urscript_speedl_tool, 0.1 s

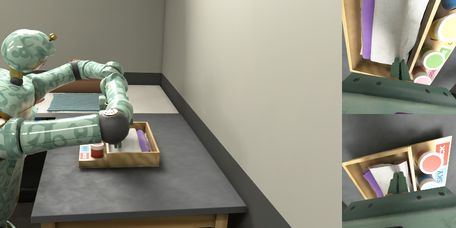R -154 522 1309, 8 100 1, -98 8 -18, 3. L -189 522 1501, 7 100 1, -98 7 -18, 3. Base. Camera 585, 2 29 96, 100 -6 0

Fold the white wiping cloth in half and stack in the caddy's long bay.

speedl(in_tool([0.000, 0.000, 0.000, 0.00, 0.00, 0.00]), a=5) # right
rq_move(214) # right
speedl(in_tool([-0.004, -0.003, -0.003, 0.00, 0.00, 0.00]), a=5) # left
rq_move(225) # left
set_base([0.000, 0.000, 0.00])
